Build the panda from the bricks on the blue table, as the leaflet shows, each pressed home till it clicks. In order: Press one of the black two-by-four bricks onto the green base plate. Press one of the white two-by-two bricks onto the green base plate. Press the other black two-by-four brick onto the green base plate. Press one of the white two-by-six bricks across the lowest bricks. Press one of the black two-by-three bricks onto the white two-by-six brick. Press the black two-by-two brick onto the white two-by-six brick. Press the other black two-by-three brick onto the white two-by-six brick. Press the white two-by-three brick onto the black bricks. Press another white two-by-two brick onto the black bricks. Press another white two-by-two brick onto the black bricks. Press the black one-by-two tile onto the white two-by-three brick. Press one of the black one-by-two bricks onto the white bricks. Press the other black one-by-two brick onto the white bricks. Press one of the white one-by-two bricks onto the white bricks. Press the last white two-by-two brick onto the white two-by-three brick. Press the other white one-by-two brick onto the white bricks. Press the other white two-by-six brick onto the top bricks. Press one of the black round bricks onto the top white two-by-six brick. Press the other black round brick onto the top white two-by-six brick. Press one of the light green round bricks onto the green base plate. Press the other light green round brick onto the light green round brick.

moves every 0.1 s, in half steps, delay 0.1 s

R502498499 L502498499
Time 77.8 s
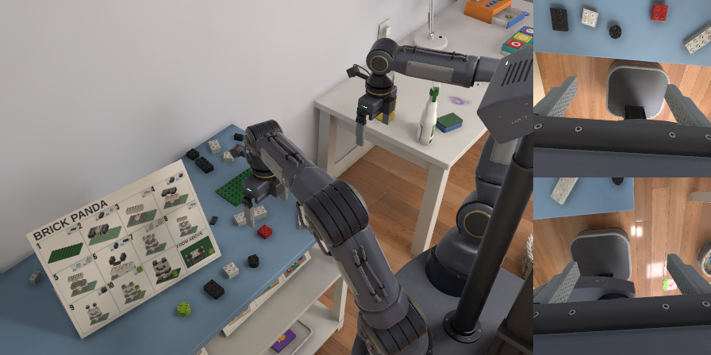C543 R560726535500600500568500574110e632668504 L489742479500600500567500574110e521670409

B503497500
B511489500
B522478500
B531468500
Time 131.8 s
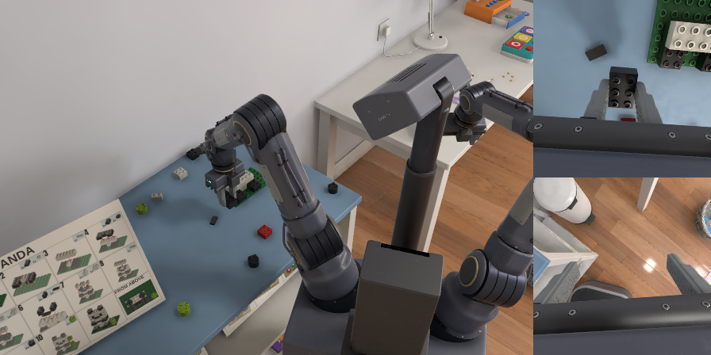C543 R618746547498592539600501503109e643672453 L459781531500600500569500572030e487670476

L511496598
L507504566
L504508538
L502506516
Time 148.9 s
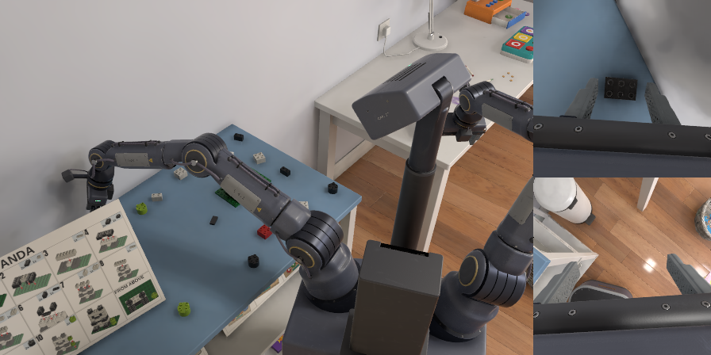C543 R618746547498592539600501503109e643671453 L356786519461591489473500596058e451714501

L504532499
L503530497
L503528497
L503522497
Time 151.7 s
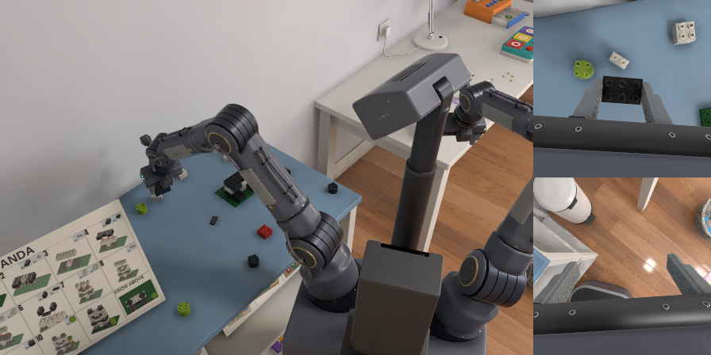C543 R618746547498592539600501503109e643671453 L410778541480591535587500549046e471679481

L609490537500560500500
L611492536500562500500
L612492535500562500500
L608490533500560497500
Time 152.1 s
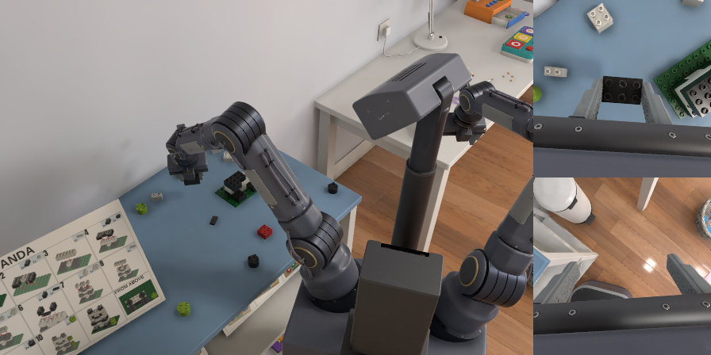C543 R618746547498592539600501503109e643671453 L433776549497591541600501507046e476676478

L605490533501560499500
L606492532500562500500
L595494526500560500500e492508506
L586496523500560500500
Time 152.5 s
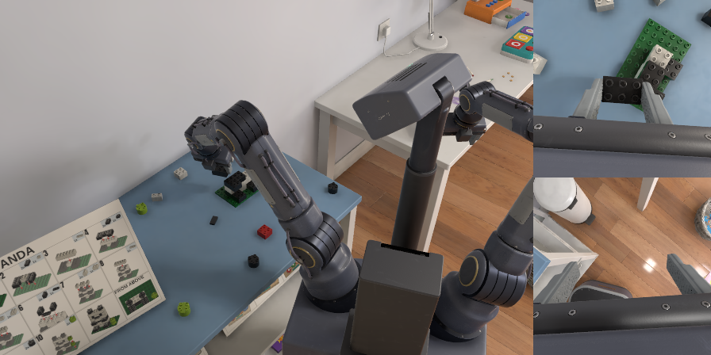C543 R618746547498592539600501503109e643671453 L454775557514591538593500464046e477675478

L574500519500552500500
L564500518501540499500
L545506511501526499500
L530510507500516500500
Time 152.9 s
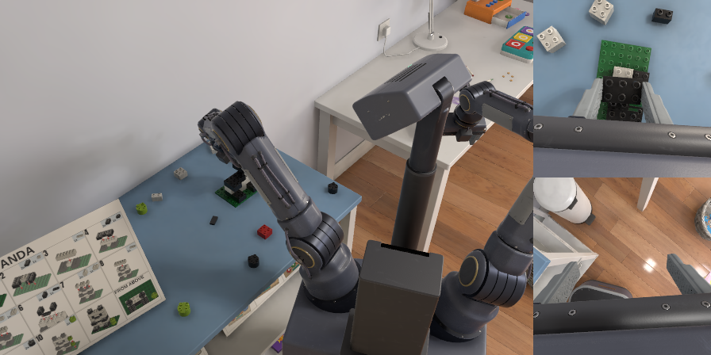C543 R618746547498592539600501503109e643672453 L469775561527591531576500435046e475677481

L517506503
hold
hold
hold
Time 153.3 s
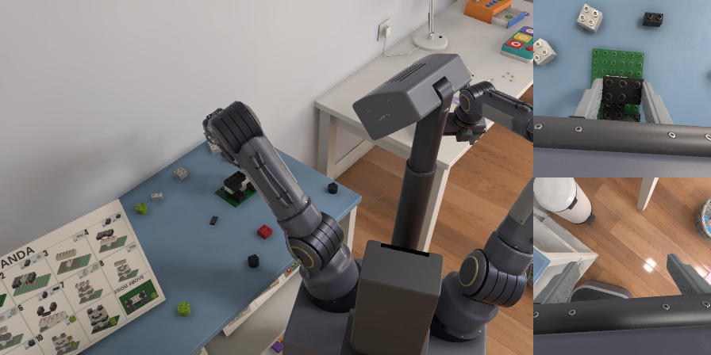C543 R618746547498592539600501503109e643672453 L472776562528591530572500431046e474678482

L501504499
L503512500
L501518499
L500520497
L500520497
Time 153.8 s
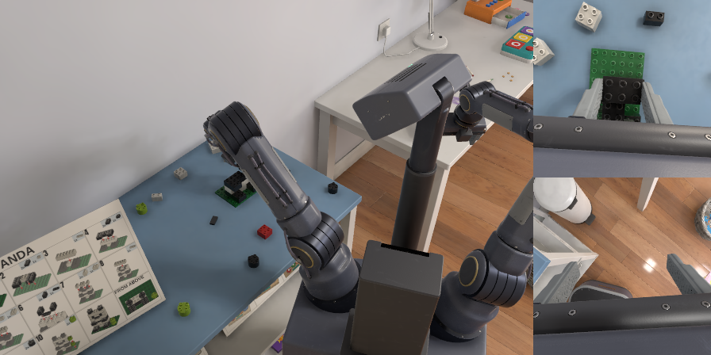C543 R618746547498592539600501503109e643672453 L472779562528591529573500431046e473679483

L500518497
L500512497
L501506496
L500502497
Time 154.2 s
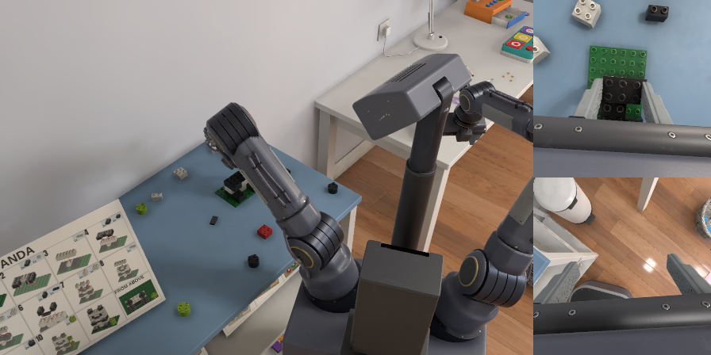C543 R618746547498592539600501503109e643672453 L472783562528591530573500431046e471681484

L497500500
L499500499
L503502497
L503510497
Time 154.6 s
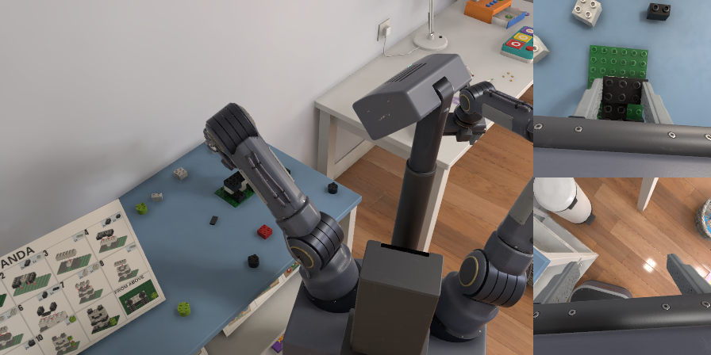C543 R618746547498592539600501503109e643672453 L472783562528591530573500431046e471681485

L503516497
L503516497
hold
L501512496
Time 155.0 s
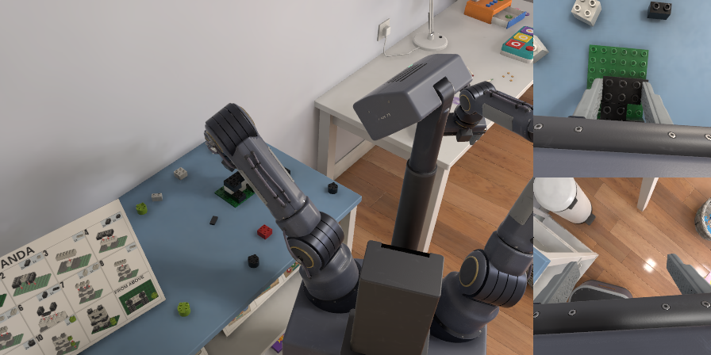C543 R618746547498592539600501503109e643672453 L472784562528591530573501431046e470682485

hold
hold
L501506496
L500500497499502499510
L500498497
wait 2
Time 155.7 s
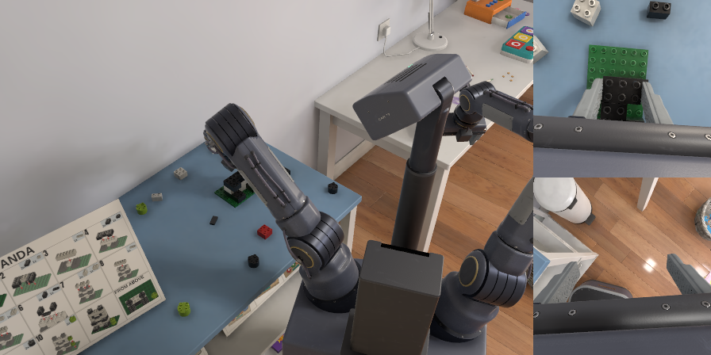C543 R618746547498592539600501503109e643672453 L472784562528591530572500431046e470682485

hold
hold
L501494499
L501482499
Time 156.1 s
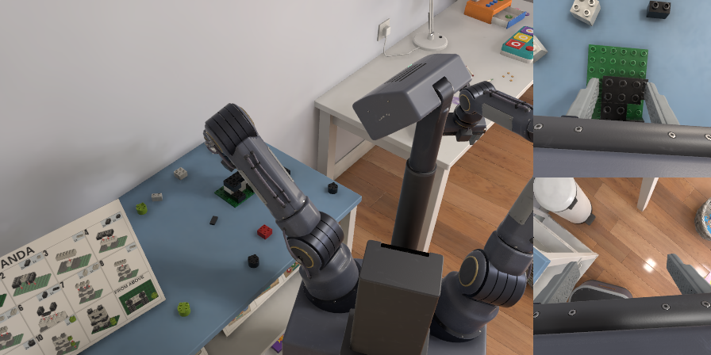C543 R618746547498592539600501503109e643672453 L472784562528591529572500431056e470682485

L500468500500498500500
L490458516500488500500
L476458536500476500497
L466474554500460500500
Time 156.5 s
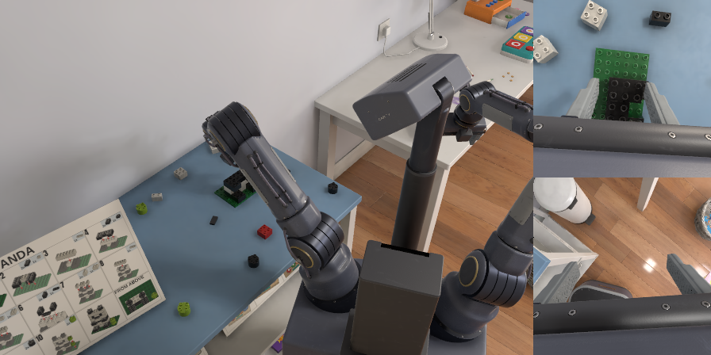C543 R618746547498592539600501503109e643672453 L470778564527591531576500435056e472680484

L461494562500450500500
L450506577501442501500
L441510588501438501500
L437514595501438501500
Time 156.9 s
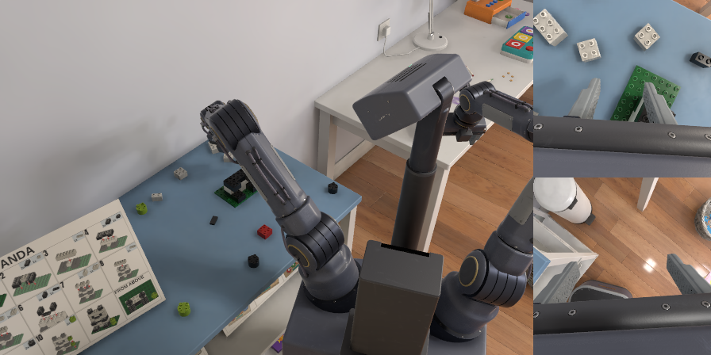C543 R618746547498592539600501503109e643672453 L461777579514591538594500466053e472683490

L434518598501438501497
L441518588501440501500
L445518578501440501500
L455516565501448501500
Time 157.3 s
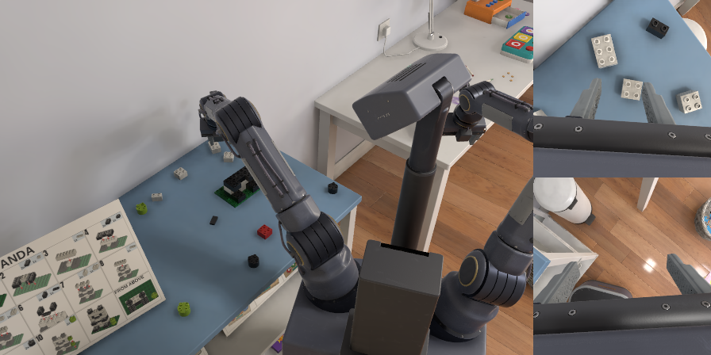C543 R618746547498592539600500503109e643672453 L448781598496591540599500510050e473692506

L464516551501462501500
L473516536501476501500
L483516523500486500500
L492510511
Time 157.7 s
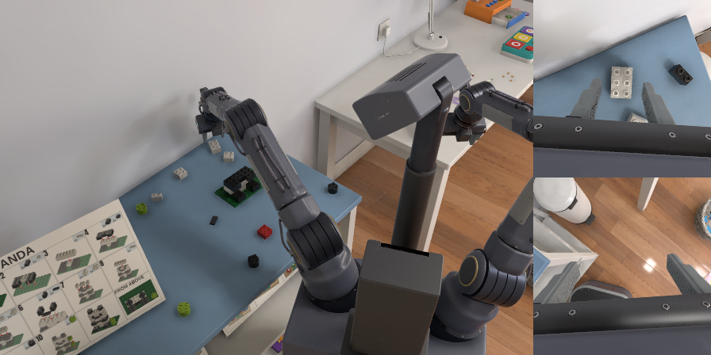C543 R618746547498592539600501503109e643672452 L441785609486591538594500534050e476701518

hold
hold
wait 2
L503510497
L504522496501498501500
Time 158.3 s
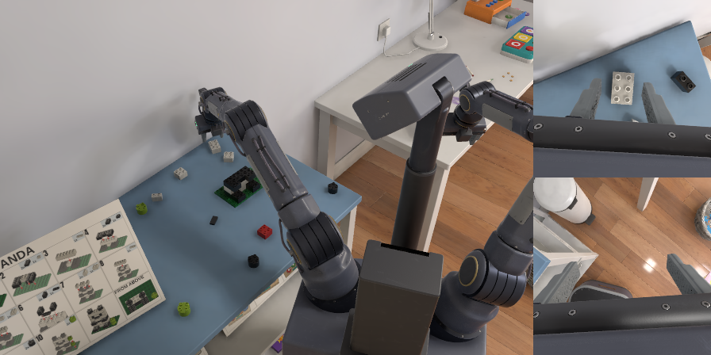C543 R618746547498592539600501503109e643672452 L440786610486591538593500536050e476704520

L504532496
L504530499500500500500
L501528499
L500522497
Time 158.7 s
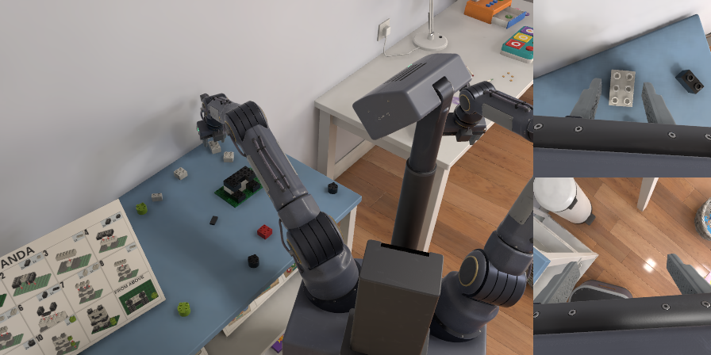C543 R618746547498592539600501503109e643672452 L440792609485591538593500536050e476706521

L501512496
L501502499500500500460
L501496499500500500460
L501496499500500500460
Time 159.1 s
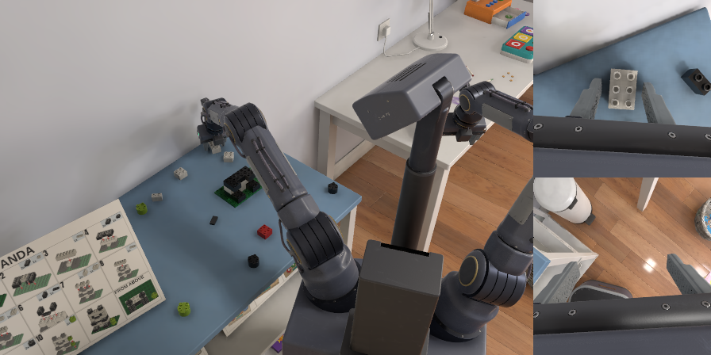C543 R618746547498592539600501503109e643672452 L440796609485591538593500536050e476707522

hold
L501496499501500501460
L501498499501500501469
L501494496
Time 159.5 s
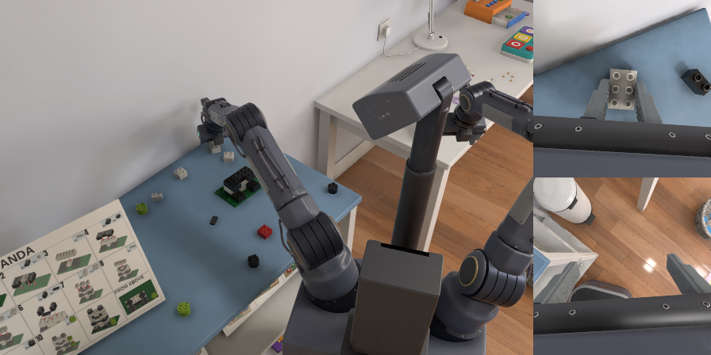C543 R618746547498592539600501503109e643672452 L440795610485591538593500536030e476707522

L501482496500498500500
L501464493500496500500
L513442476500490500500
L522426452500484500500
